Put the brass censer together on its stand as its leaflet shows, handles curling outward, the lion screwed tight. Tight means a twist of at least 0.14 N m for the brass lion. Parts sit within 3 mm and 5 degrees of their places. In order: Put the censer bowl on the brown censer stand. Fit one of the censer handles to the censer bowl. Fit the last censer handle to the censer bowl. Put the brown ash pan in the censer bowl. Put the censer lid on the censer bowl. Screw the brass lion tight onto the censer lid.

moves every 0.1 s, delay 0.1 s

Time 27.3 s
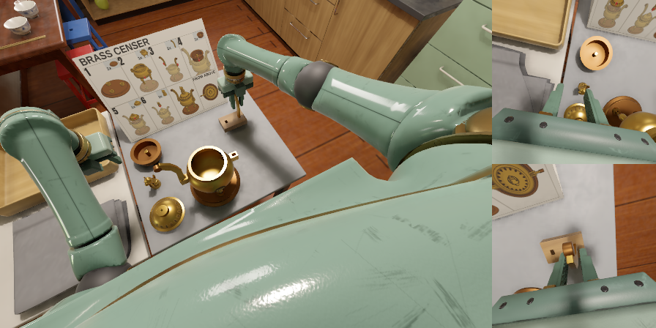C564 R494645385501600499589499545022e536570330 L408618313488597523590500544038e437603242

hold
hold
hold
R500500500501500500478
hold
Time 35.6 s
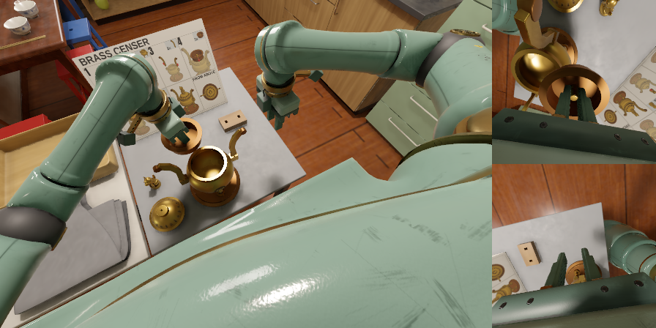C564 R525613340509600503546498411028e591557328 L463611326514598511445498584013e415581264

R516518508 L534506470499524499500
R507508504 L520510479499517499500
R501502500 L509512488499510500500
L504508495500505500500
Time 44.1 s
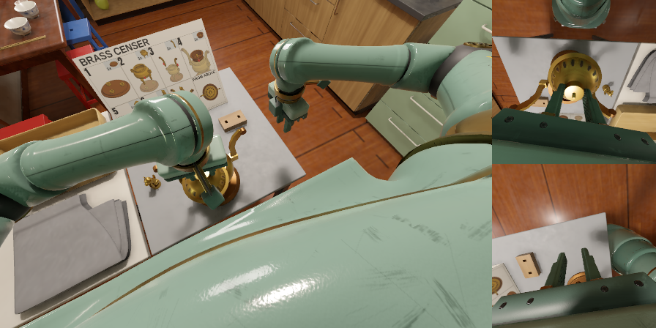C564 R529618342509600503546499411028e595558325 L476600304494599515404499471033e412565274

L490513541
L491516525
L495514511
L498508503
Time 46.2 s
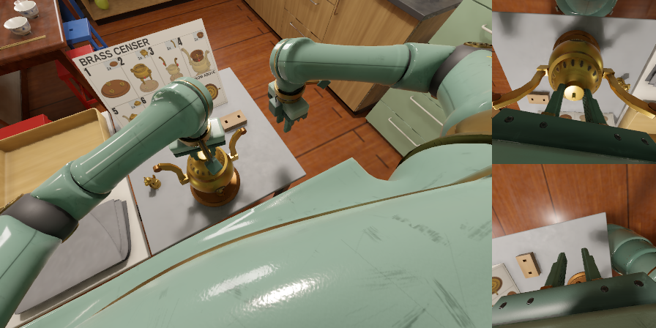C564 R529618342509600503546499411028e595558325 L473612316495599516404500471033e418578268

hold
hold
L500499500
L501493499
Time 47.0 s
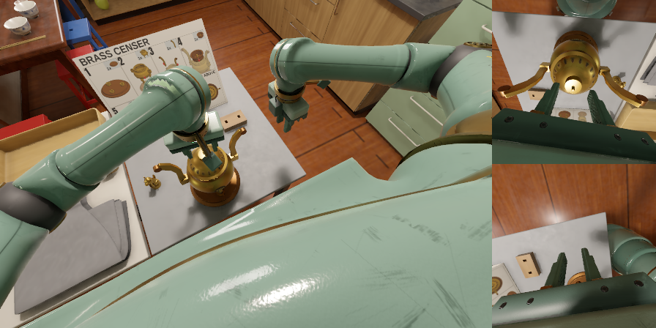C564 R529618342509600503546499411028e595558325 L472603316494599516406500465052e415570273

L465498516497471499500e485489499
L452508516497462498509e480496491
L444516509497456497500e474500483
L442523500498454497504e472505477
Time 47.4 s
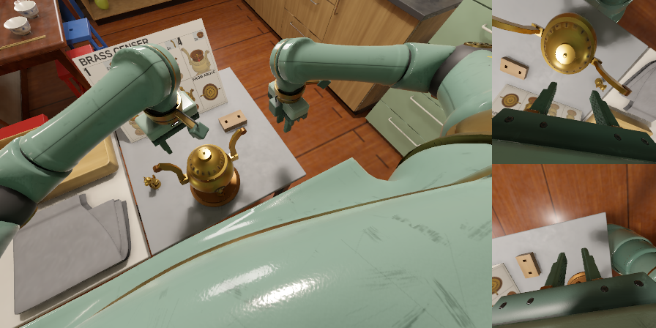C564 R529618342509600503546499411028e595558325 L452606322491599506440500420061e406567269

L446528493499454497500e473511472
L451534488499454496500e477515468
L456541485500455496500e482518465
L463545485501457497500e489520467
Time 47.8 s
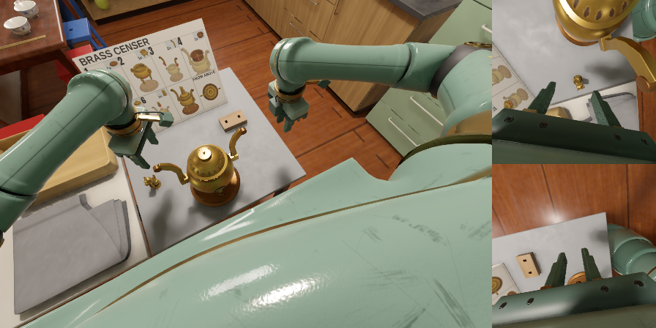C564 R529618342509600503546499411028e595558325 L427624317496600500515500401065e395574255

L472545488501460497500e495520472
L482538492501469497500e500517480
L491529496501480499500
L498516499501489500500
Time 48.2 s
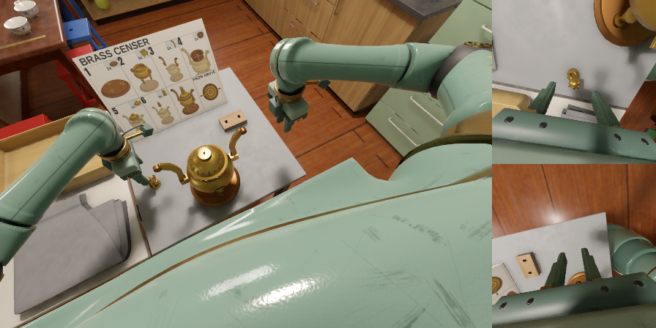C564 R529618342509600503546499411028e595558325 L420638314500600500552500415065e395581246

L501507499
hold
hold
hold
L500511500500501500496
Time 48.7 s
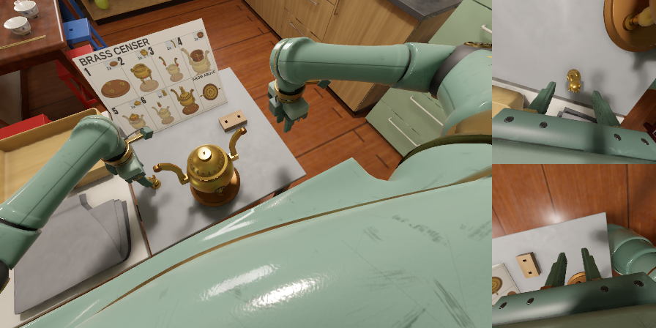C564 R529618342509600503546499411028e595558325 L421640314500600500556501417065e395582246

L500525500500501499490
L500533500
L500535500501500500497
L501531499
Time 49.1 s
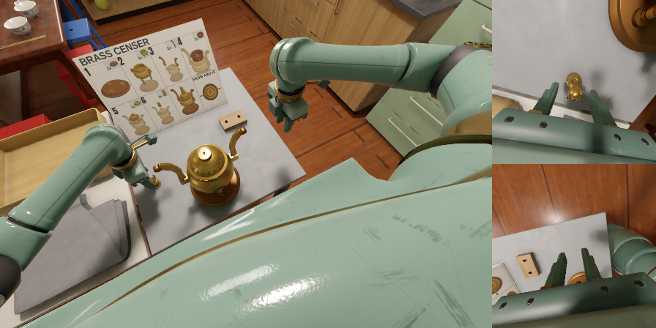C564 R529618342509600503546499411028e595558325 L420652314501600500555500416052e400586246

L501522500
L500512500
hold
hold
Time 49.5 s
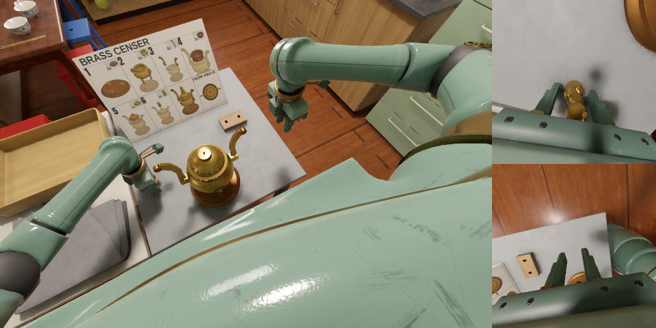C564 R529618342509600503546499411028e595558325 L420660314500600500555500416052e402588246

hold
L500499499500500500460
L500499499500500500460
L500500500500500500460
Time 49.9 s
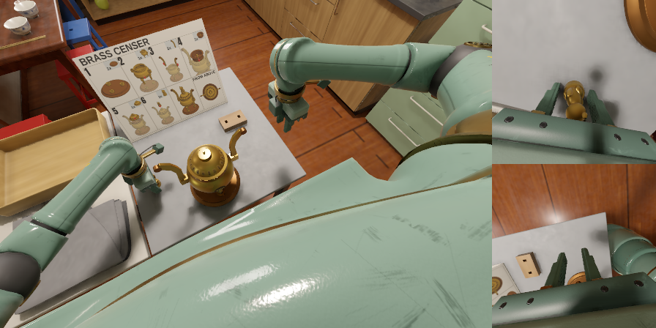C564 R529618342509600503546499411028e595558325 L420660314500600501555500416035e402588246

L500500500500500500490
L500498500500500500490
L500487500500500500490
L500475500
L500473500
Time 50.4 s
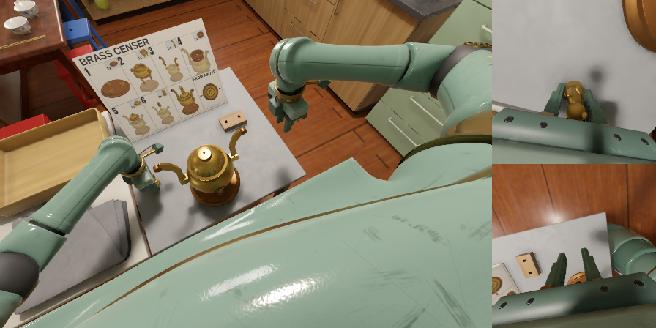C564 R529618342509600503546499411028e595558325 L420655314500600501555501416035e400586245

L500478500
L500487500
hold
L500499499
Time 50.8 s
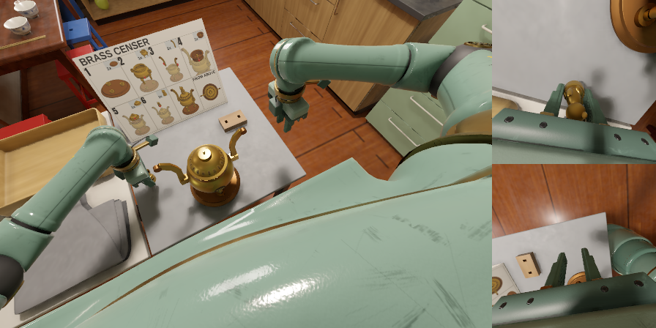C564 R529618342509600503546499411028e595558325 L420649314500600501555500416035e398585245

hold
L501498500500499500500
L508491506500492500500
L517482513500484500500
L527469517500476500500
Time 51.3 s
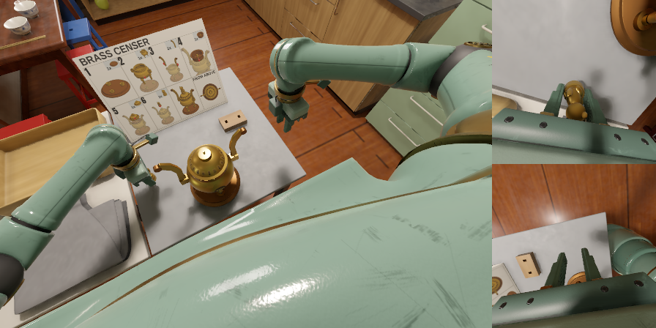C564 R529618342509600503546499411028e595558325 L423646316500600501562500422035e400584248

L535456517500468500500
L539450513499464500500
L540448509499463500500
L541449505499463500500
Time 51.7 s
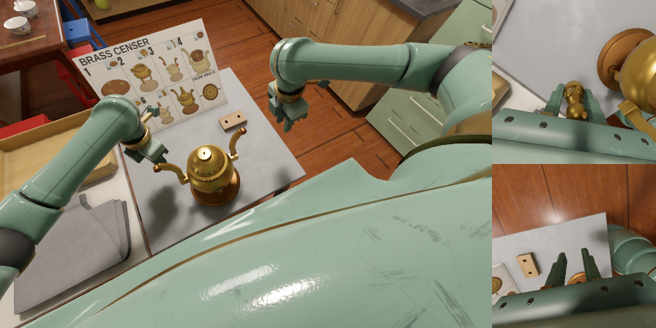C564 R529618342509600503546499411028e595558325 L439627322500600501592501461035e404577260

L543450500499464500500
L546452495499464500500
L547458491499464500500
L545470486499467499500
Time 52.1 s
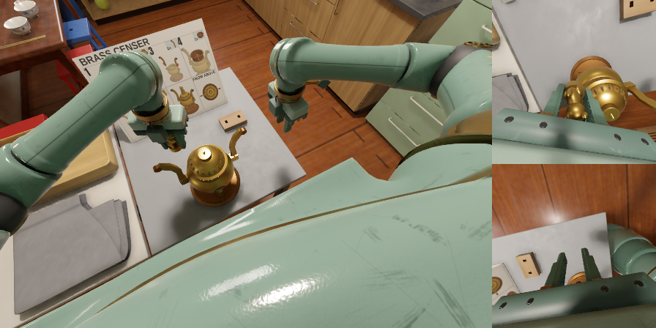C564 R529618342509600503546499411028e595558325 L458606322499600501599501516035e408561273

L540483484499472499500e514481516
L526499488500481499500
L513509493500489499500
L505508497500495499500
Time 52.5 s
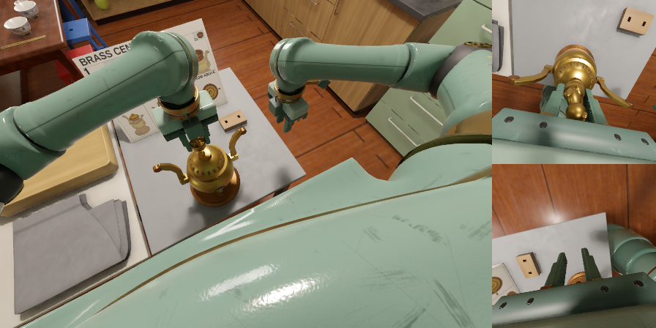C564 R529618342509600503546499411028e595558325 L473603316500600500585500552035e412558278

L501502499
hold
hold
L500502499500500501500
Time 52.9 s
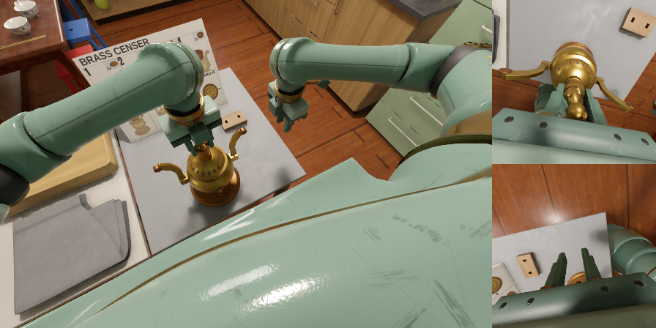C564 R529618342509600503546499411028e595558325 L473603316500600501585500553035e412558277

L500505498
L500506498
L500504499
L500502501
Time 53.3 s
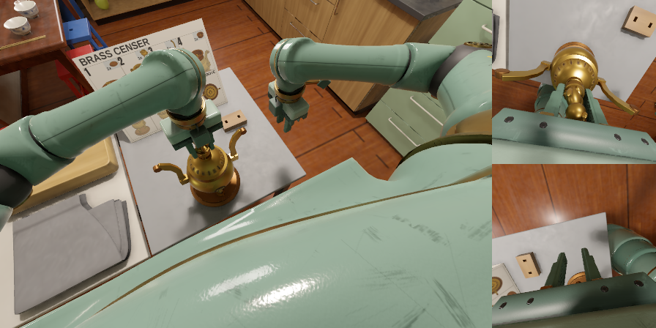C564 R529618342509600503546499411028e595558325 L473606315499600500585501553035e412560277

hold
L499499500
L499499498
L500499497
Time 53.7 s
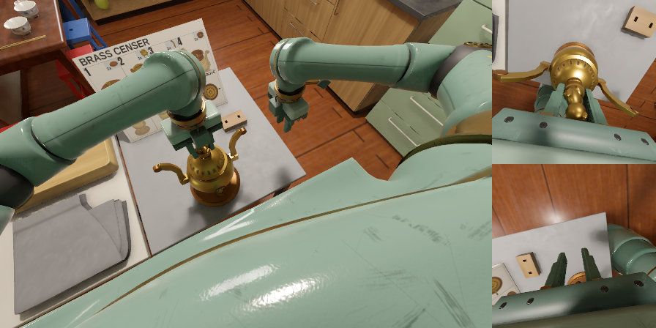C564 R529618342509600503546499411028e595558325 L473606315499600501585500553035e412560277

L501499498
L502499500
L502500501
hold
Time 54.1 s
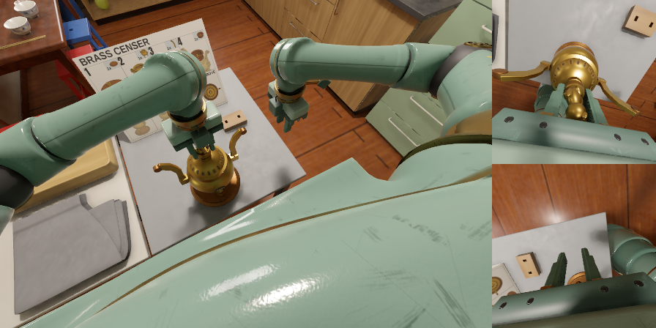C564 R529618342509600503546499411028e595558325 L473606315499600500585501553035e413560277

L499500500
L499500499
hold
hold
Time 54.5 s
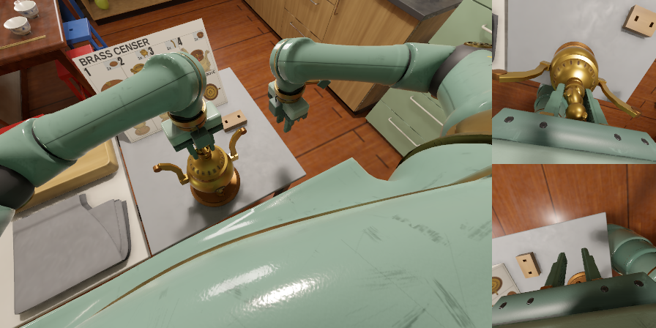C564 R529618342509600503546499411028e595558325 L473607315499600501585500553035e413560277

L500501500
L499503500500505500500
L499502500500525500500e502511496
L500502500500547500500
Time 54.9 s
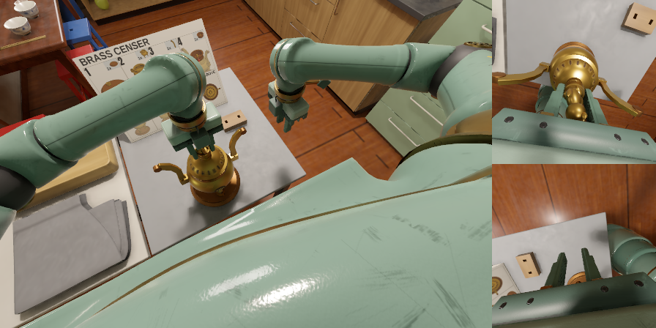C564 R529618342509600503546499411028e595558325 L473607316499600501592500538035e413562276

L500502500500557500500e506516495
L500502500500559500500
L500502500500559500500e507517494
L500502500500559500500
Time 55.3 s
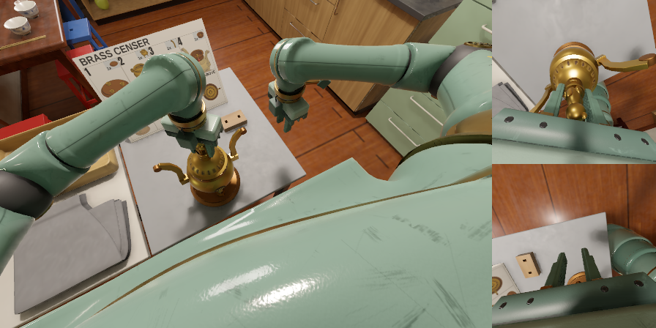C564 R529618342509600503546499411028e595558325 L473607316499600501582501443035e416568274

L501502500500558500500e509516494
L501502499500559500500e506510496
L501502499500560500500
L501502499500558500500e501503498
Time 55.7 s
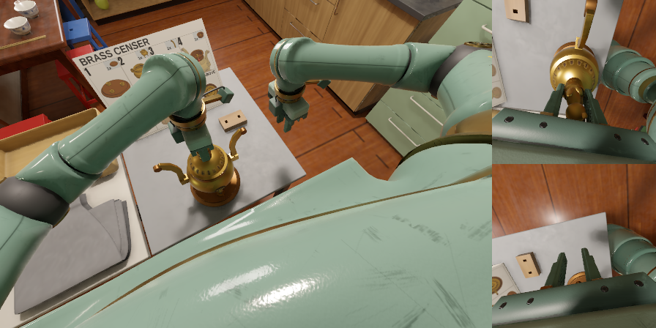C564 R529618342509600503546499411028e595558325 L473607316499600501517501402035e418572273

L501502499500558500500e499499500
L501502499500559500500
L500502499500558500500e500503499
L500502498500559500500e498499500
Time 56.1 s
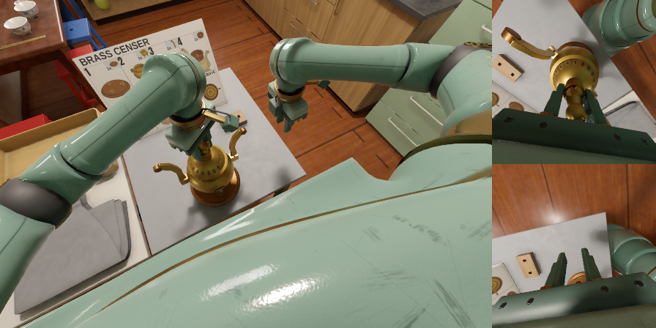C564 R529618342509600503546499411028e595558325 L473607316500600501435500424035e418572273

L500502498500559500500
L500502498500559500500e500502498
L500502498500558500500
L500502499500558500500e500503499
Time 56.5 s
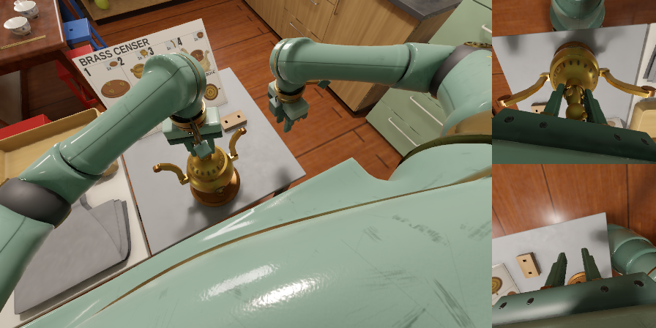C564 R529618342509600503546499411028e595558325 L473607316499600501400499505035e418573272

L500502499500558500500e498499500
L499502499500559500500
L499502499500558500500e500502498
L499502499500558500500
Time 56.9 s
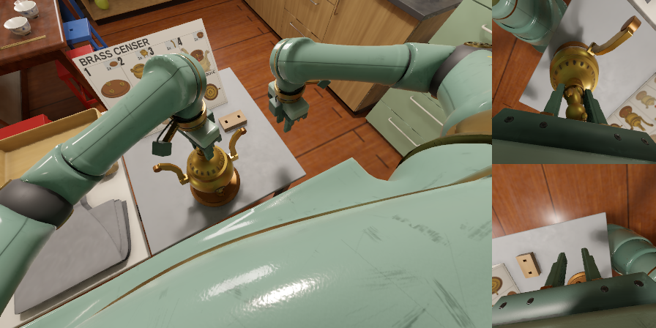C564 R529618342509600503546499411028e595558325 L473607316500600501450499587035e418573273

L499502499500559500500
L499502499500557500500
L499502500500549500500e511515494
L499502500500541500523e521524489
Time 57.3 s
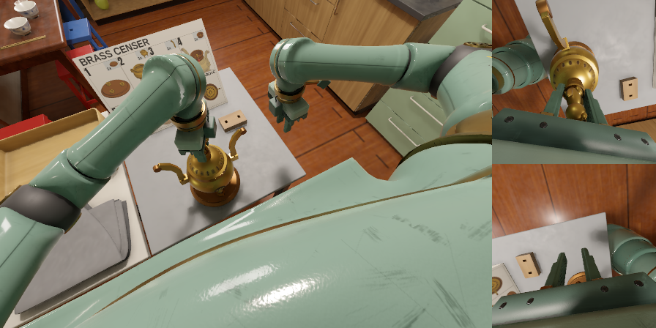C564 R529618342509600503546499411028e595558325 L473607316500600500528500596035e421577271

L500502500501524500500
L501502500501505500500
L500500499500478501500
L500500499499454500500e482480510
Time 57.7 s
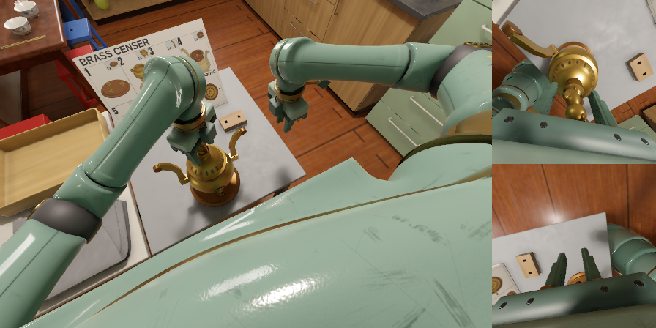C564 R529618342509600503546499411028e595558325 L473608315499600501528499596058e424581269

L500500500500444500500
L500499500500442500500
L500499499500442499500
L500499499500443499500e492488504
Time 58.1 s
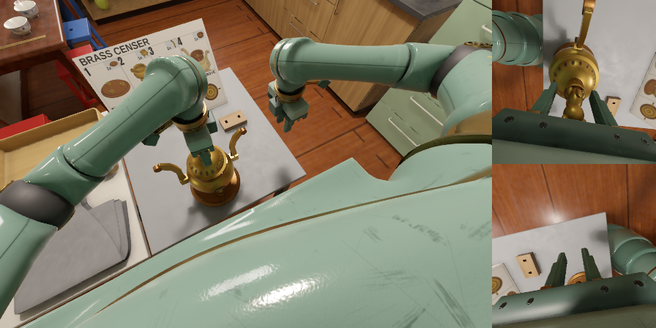C564 R529618342509600503546499411028e595558325 L473608315499600501443499582058e417572273

L500499500500442500500
L500499500500442500500
L500499499500442500500e493488504
L500500499500443500500
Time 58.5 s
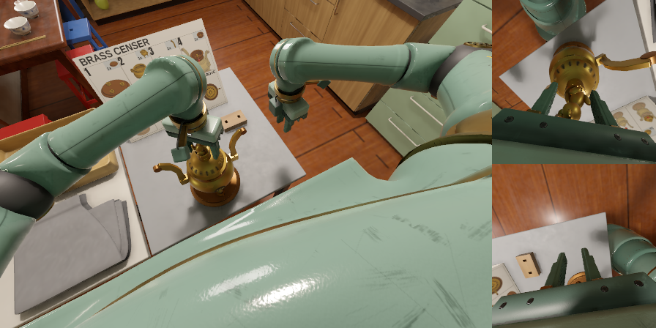C564 R529618342509600503546499411028e595558325 L473608315499600501400499506058e414566275

L500500500500443500500
L500499500500441500500e495487504
L500499499500442499500
L500499499500442499500
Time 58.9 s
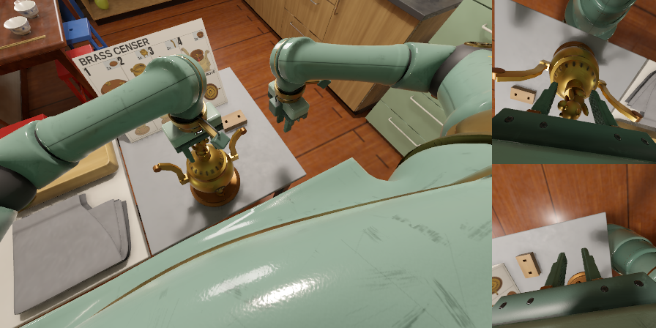C564 R529618342509600503546499411028e595558325 L473608315500600501432500426058e412560277

L500499500500442500500
L500500500500443500500e499487504
L500499499500442500500
L500499499499442500500
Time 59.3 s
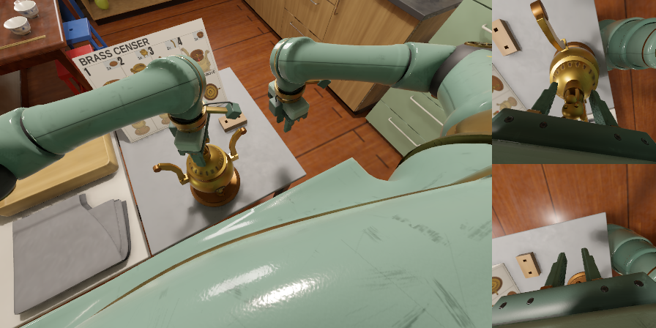C564 R529618342509600503546499411028e595558325 L473608315499600501516501401058e411553278

L500499500499443499500e499488503
L500499500500442500500
L500500499500442500500
L501500499500442500500e499488502
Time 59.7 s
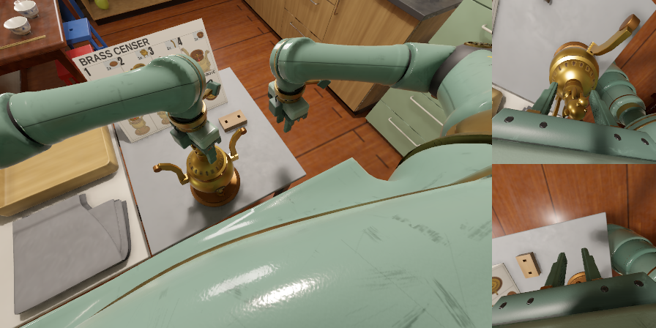C564 R529618342509600503546499411028e595558325 L473608316499600501587501450058e410546280

L500499499500442500500
L500499500500443500500
L500499500500442500500
L500499499500442499500e499487501
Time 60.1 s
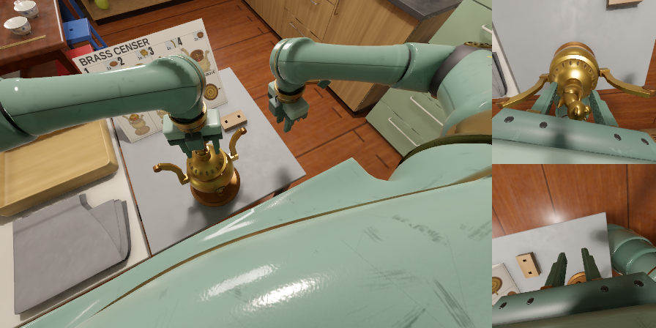C564 R529618342509600503546499411028e595558325 L473608316499600501593501538058e411540281

L500499499500443499500
L500500500500445500500
L500500500500457500500
L500499499500475500460
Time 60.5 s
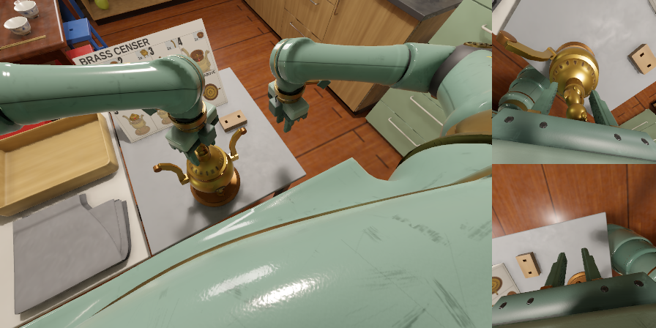C564 R529618342509600503546499411028e595558325 L473608316500600501538499592058e412534282

L500499499500488500460
L500499499500497500460
L500500499500500500490
L500500500500500500490
L500500500500500500490
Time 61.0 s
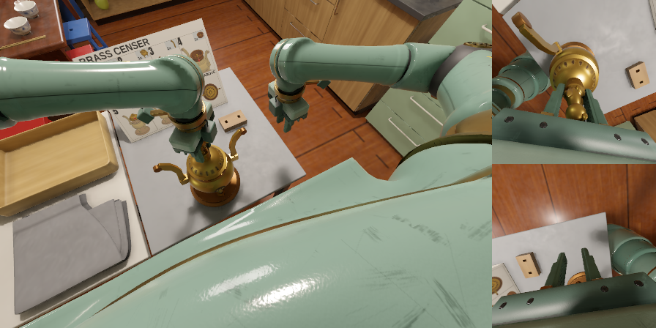C564 R529618342509600503546499411028e595558325 L473608316500600501528499596035e412533282

hold
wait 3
L500500499500525500500e498511499
L500501499500550500500
L500501499500558500500
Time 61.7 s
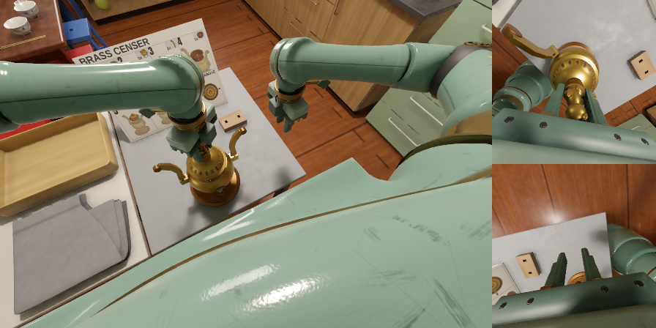C564 R529618342509600503546499411028e595558325 L473607315499600501561500579035e411536282

L500501500500558500500
L500501500500558500500
L500501500500558500500e498518496
L500501500500559500500
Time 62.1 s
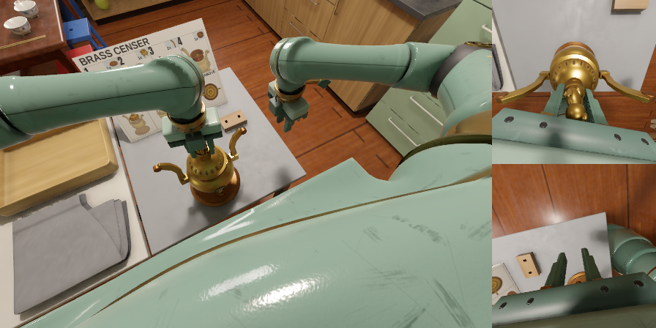C564 R529618342509600503546499411028e595558325 L472608315499600501600501501035e410543280

L501501500500558500500
L501501500500558500500
L500501500500559500500e501517496
L500501500500558500500
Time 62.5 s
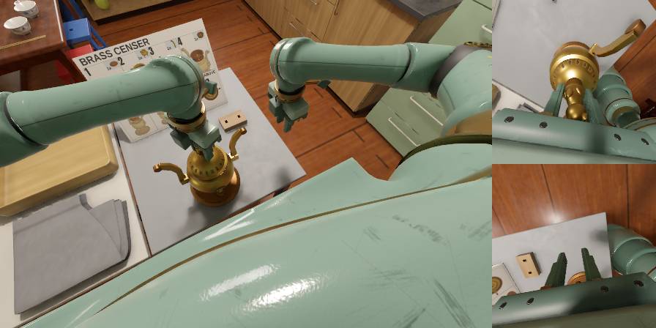C564 R529618342509600503546499411028e595558325 L472608316500600501563501422035e410550279

L501501500500558500500
L501501500500559500500
L501501500500558500500e503517496
L501501499500558500500
